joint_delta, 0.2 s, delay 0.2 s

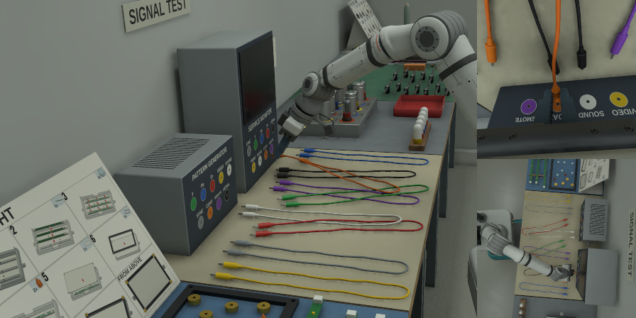R joints 35 29 91 25 33 -43, 645 -345 58, 53 -9 -84, 17 99 0, 11. Torso joints 259. Camera 380 1316 631, 21 -92 -33, -98 -20 -7

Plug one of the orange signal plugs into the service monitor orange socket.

R494519468487510519489
